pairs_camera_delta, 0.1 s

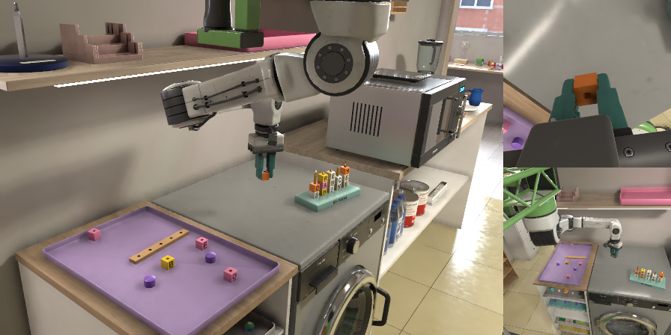R 39 18 1335, -3 94 35, 94 -9 33, 23. Base. Camera 624, 3 -93 -35

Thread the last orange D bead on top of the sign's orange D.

position x=+25 y=-8 z=+10 rotation rx=-0.3 ry=+9.3 rz=+3.5 grip=-9 | base forward=+0 left=+0 turn_left=+0.0
